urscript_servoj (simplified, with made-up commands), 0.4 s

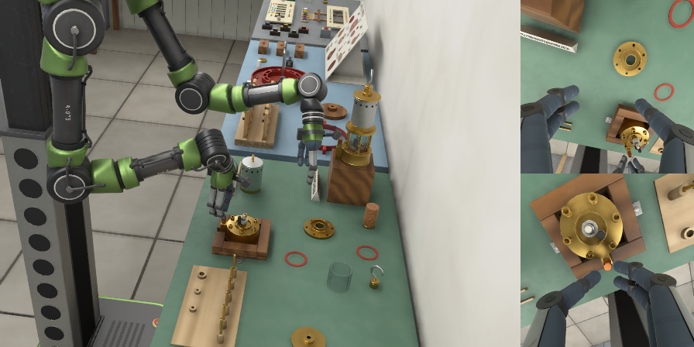R joints -22 -12 116 27 -78 130, 386 -56 946, 2 -5 -100, -33 -94 4, 16, tips 0 -17 145, 12 17 147, -12 15 147. L joints -8 23 86 38 -93 116, 609 79 1022, 0 0 -100, 19 -98 0, 74, tips 0 46 145, 12 -45 147, -12 -45 146. Torso joints 759. Base. Camera 532 -1344 1901, -3 84 -54, 99 9 8
right: servoj([-0.3754, -0.2174, 2.0321, 0.4779, -1.3550, 2.2738])
right: rq_move(222)
right: set_thumb([0.000, -0.017, 0.145])
right: set_index([0.012, 0.017, 0.147])
right: set_middle([-0.012, 0.015, 0.147])
left: servoj([-0.1382, 0.4032, 1.4973, 0.6562, -1.6176, 2.0306])
left: rq_move(105)
left: set_thumb([0.000, 0.046, 0.145])
left: set_index([0.012, -0.045, 0.147])
left: set_middle([-0.012, -0.045, 0.146])
set_torso([0.759])
set_base([0.000, 0.000, 0.0000])

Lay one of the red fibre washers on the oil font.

right: servoj([-0.3600, -0.1931, 2.0578, 0.4914, -1.4189, 2.2620])
right: rq_move(162)
right: set_thumb([0.000, -0.035, 0.145])
right: set_index([0.012, 0.034, 0.147])
right: set_middle([-0.012, 0.033, 0.146])
left: rq_move(103)
left: set_thumb([0.000, 0.047, 0.145])
left: set_index([0.012, -0.045, 0.146])
